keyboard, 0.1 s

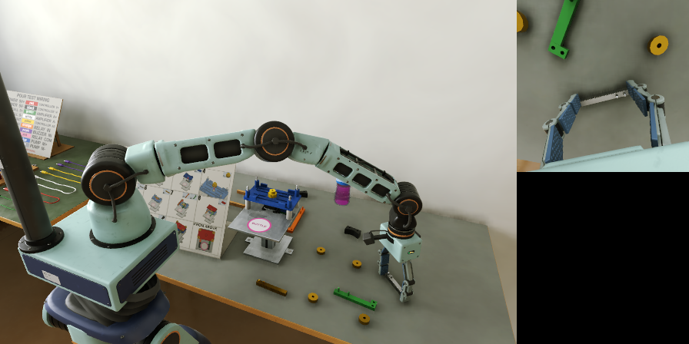R 383 722 721, 10 99 3, -25 -1 97, 91. Base. Camera 743, 0 46 89, 100 0 0

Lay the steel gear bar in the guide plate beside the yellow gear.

> r10 x11
